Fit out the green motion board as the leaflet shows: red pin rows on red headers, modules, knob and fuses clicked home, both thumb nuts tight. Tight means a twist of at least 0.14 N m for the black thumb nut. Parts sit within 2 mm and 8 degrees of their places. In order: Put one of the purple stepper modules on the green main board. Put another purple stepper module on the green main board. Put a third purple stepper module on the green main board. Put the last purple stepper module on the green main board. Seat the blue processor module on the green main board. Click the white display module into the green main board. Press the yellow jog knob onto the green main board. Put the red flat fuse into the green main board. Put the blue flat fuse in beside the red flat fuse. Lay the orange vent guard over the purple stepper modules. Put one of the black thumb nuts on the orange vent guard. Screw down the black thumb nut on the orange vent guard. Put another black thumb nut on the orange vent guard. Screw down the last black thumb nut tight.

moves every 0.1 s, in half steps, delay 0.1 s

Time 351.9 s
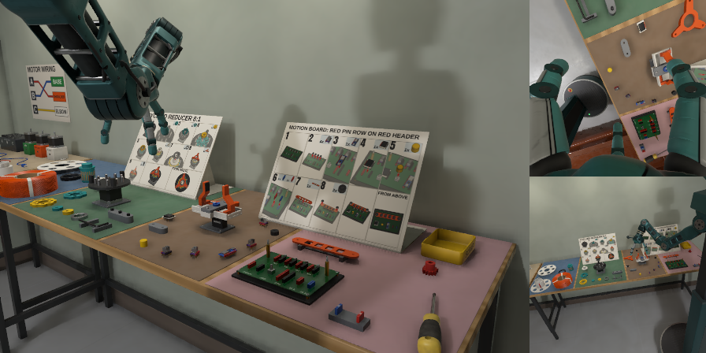C514 R430536499497599515600503503148t500416653i573542653m427542653e442506431

hold
R501504496503504500500t500506500i495497500m505497500
R504512488509512502500t500512500i490494500m510494500
R509528474515528504500t500511500i490494500m510494500
R514546461518542506500t500509500i491495500m509495500
R520560450518554509500t500506500i491495500m509495500
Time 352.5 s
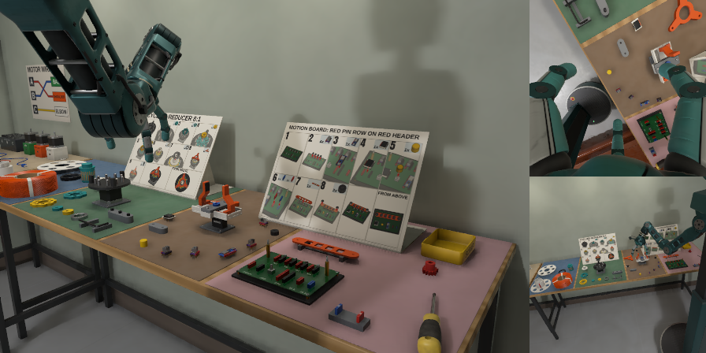C514 R431541496498597523599505489128t500428653i562536653m438536653e442513424

R523566445513560512500t500505500i491495500m509495500
R523574445508562516500t500505500i491495500m509495500
R524578448504564518500t500507500i491495500m509495500
R523582450504564518500t500508500i491495500m509495500
R523586450505562516500t500508500i490494500m510494500
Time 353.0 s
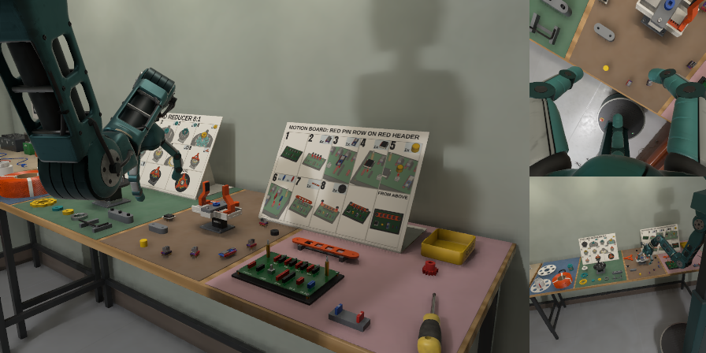C514 R438560482501595532575520438101t500438653i549528653m451528653e439530394

R522590457505558516500t500508500i490494500m510494500
R520590467506550515500t500508500i490494500m510494500
R516574482506536509500t500508500i489494500m511494500
R508552496503518502500t500509500i489494500m511494500
R503530502503506500500t500512500i490494500m510494500
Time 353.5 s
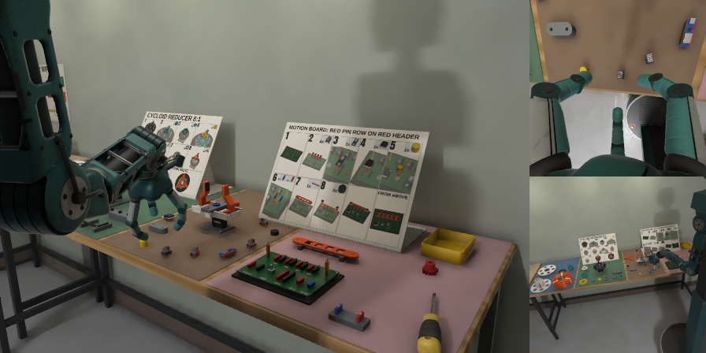C514 R443582473503594534538531413069t500450653i534520653m466520653e435535374

R502514501t500512500i495497500m505497500
R500502500500500500500t500513500i497498500m503498500
Rt500505499i493496498m507496498
Ri499499500m502499500
R500502503497500500500t500504500
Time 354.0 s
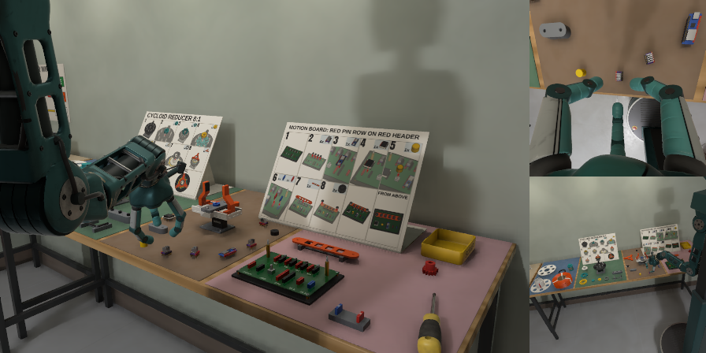C514 R444584473503594535537531413043t500466652i524514652m476514652e435535373

R501504506494500501500t500505499i497498499m503499499
R503506510487500500500t500501500i499500500m501500500
R503508512479500502500t500504500
R504512518473500502500i499499501m501500501
R504514518470498503500i498499500m502499500
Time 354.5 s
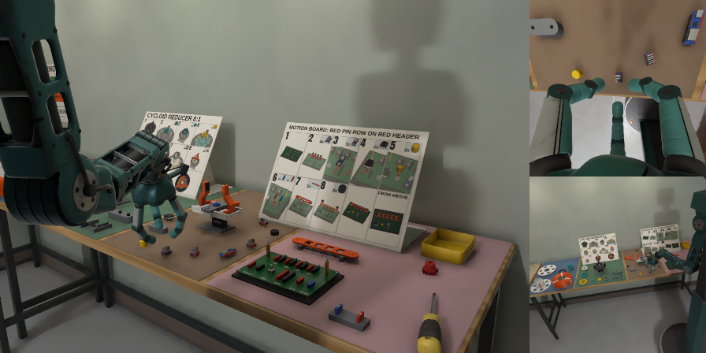C514 R444586475503597523537521409039t500470652i524514652m477514652e436534379

R504514518472498504500t500504500i497498500m503498500
R504514515474500505500t500502500i497498499m503498499
R503518512480500503500t500505498i493496497m507496497
R502524507489500502500t500501500i499499500m501499500
R500528500496500499500t500503499i496498499m504498499
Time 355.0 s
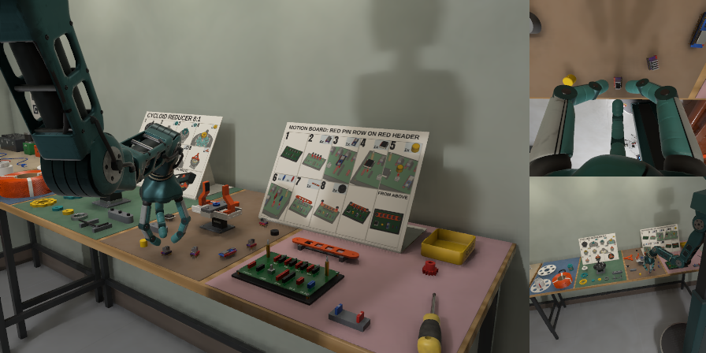C514 R445591479500600501537501407027t500476651i518510651m482510651e439530396

R500526500t500500501i503502501m497502501
R500516500i502501501
R502506501m497502501
R500502500
hold
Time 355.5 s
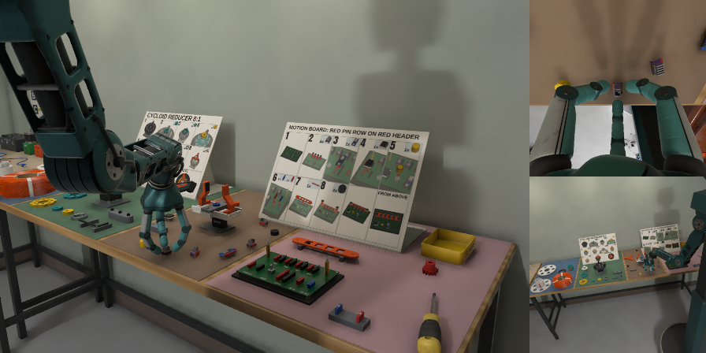C514 R445596479500600500537500407030t500477652i520511652m480512652e439529398

Rt500504500i496498500m504498500
hold
Rt500504500i496498500m504498500
Rt500504500i496497500m504498500
Rt500504500i496498500m504498500
Rt500504500i496497500m504498500
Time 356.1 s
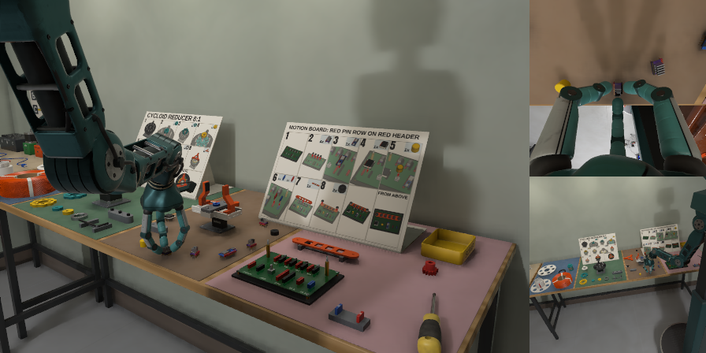C514 R445596479500600500537500407020t500481652i516509653m484509652e439529398

Rt500504500i495497500m504498500
Rt500504500m504498500
Rt500502500i499500500m504498500
Ri497498498m502499499
Rt500504498i493496496m506497497
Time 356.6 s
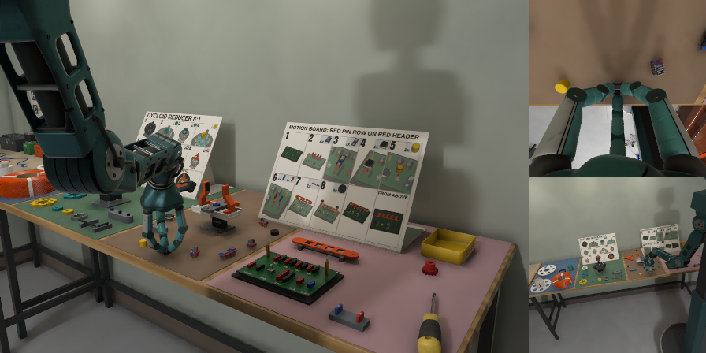C514 R445596479500600500537500407011t500486653i512507653m488507653e439529398

Rt500508496i489493494m509495494
Rt500506497i491495496m507496496
Ri492495496
hold
hold
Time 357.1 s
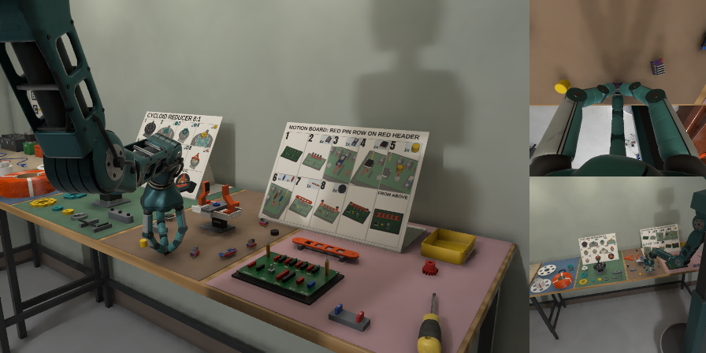C514 R445596479500600500537500407008t500487652i510506653m490506652e439529398

R500490500
R500480500
R500468500
R501458498502500501500
R512448491508498499500
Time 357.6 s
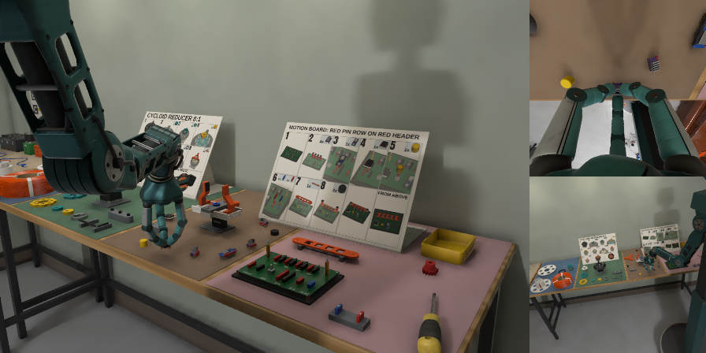C514 R445590479500600500537500407008t500487652i510506653m490506652e439529397

R522442481518498496500
R528448476525496494500
R532460471529494492500t500507497i491494495m507496496
R532472474529496492500t500508496i490493494m508495495
R528480476525496494500i489493494m509495495
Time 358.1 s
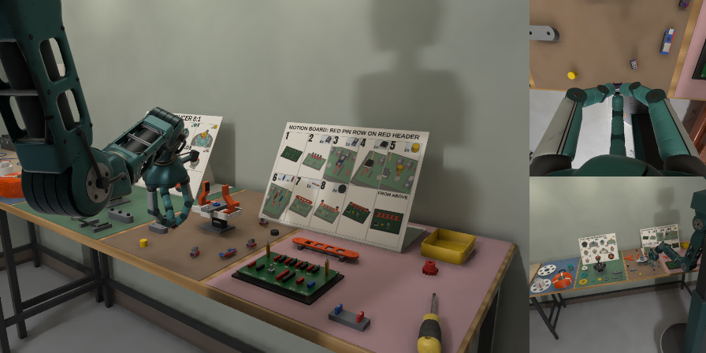C514 R452577474505598521541517410008t500487652i510506653m490506652e438533385

R522488484518498493500i489493494
R516494489511498496500t500508496i489493493
R506498495506498499500i489493493
R501500498503500500500
R500500500i490493494
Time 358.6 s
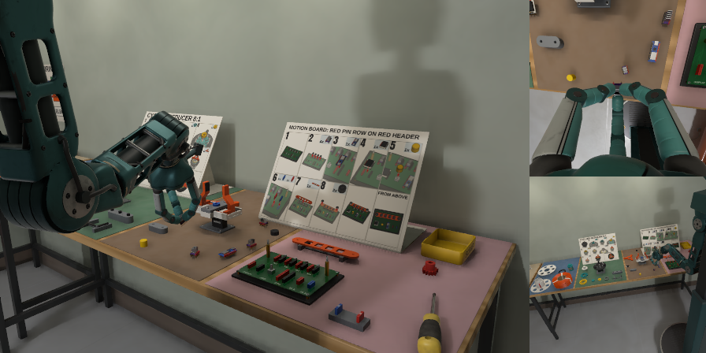C514 R456575471507594533543527414008t500487652i510506652m490506652e437534376

hold
Ri490493494 B501500499
Ri490493494 B509500492
Ri490493494 B524500480
Ri490492494 B539499467
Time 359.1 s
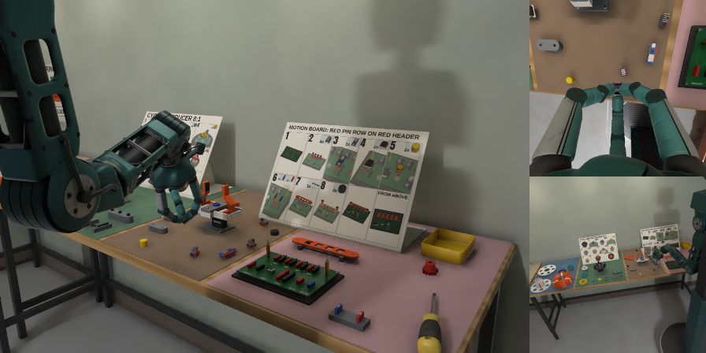C514 R459574472508594534542527413008t500487652i510506652m490506652e437534376

R508506509i490492494 B548498459
Ri490492494 B551498457
Ri490492494 B546498462
Ri490492494 B535499471
Ri490492494 B519500485
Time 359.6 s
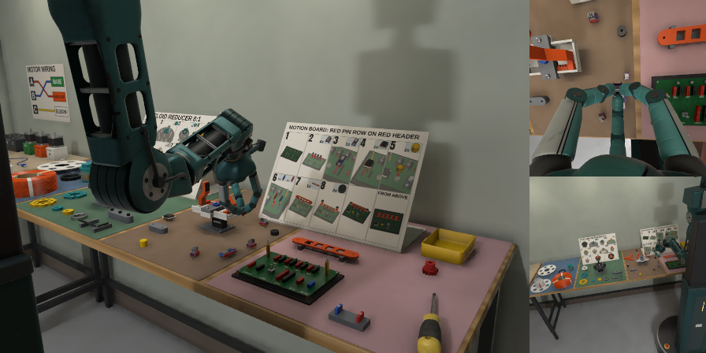C514 R492575487512594531529527408008t500487652i510506652m490506652e455534393

R490494493i490492494
Ri490492494
Ri490492494
Ri490492494
Ri490492494
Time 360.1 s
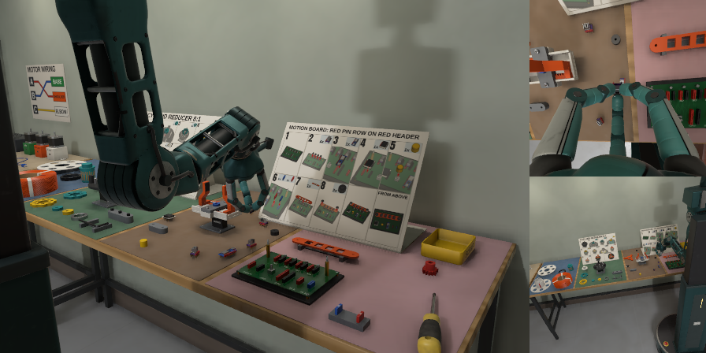C514 R494574487513594532528527408008t500487652i510506652m490506652e459534396

Ri490492494
Ri490492494
Ri490492494
Ri490492494
Ri490492494m508495496
